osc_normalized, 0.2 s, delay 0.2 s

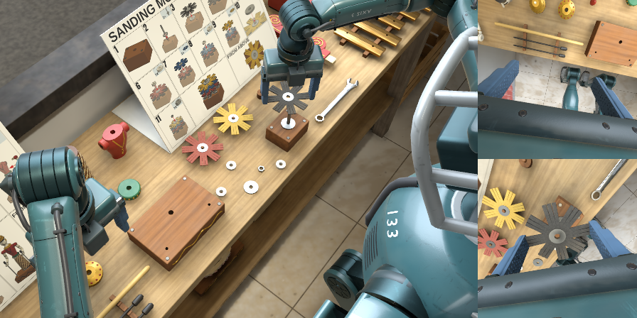R 457 -196 123, 0 -1 -100, -68 -73 0, 91. L 442 332 254, 0 0 -100, 0 -100 0, 110. Base. Camera 93 438 952, 34 -44 -83, -77 -63 2

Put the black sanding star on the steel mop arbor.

[-0.008, 0.008, -0.008, 0.000, 0.000, 0.000, -0.51, 0.000, 0.000, 0.000, 0.000, 0.000, 0.000, -1.00, 0.000, 0.000, 0.000]
